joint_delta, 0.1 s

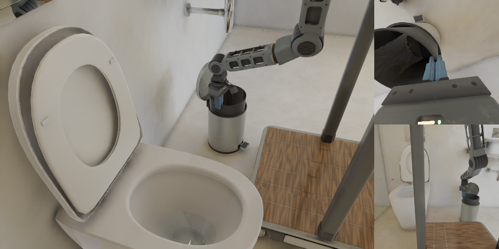R joints -58 -18 58 78 14 -69 13, 593 -155 311, -1 -5 -100, 28 96 -5, 5. Torso joints 209. Camera 322 895 1145, 29 -69 -66, -94 -34 -5

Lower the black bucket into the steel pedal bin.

R483523531448483532483495
